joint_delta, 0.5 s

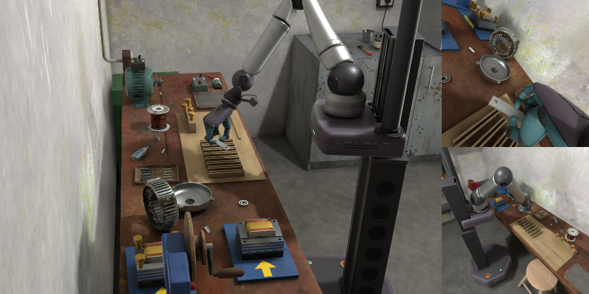R joints 58 51 48 120 -26 4 -41, 472 -28 133, 0 0 -100, 79 61 0, 7, tips 18 31 107, 20 61 109, 6 45 63, -10 42 56, -22 42 51. Torso joints 736. Base. Camera 387 1650 994, 4 -89 -46, -100 -5 2

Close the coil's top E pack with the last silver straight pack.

R270485494513495504512493t501511495i501488493m500500500r500500500l500500500 B500500500
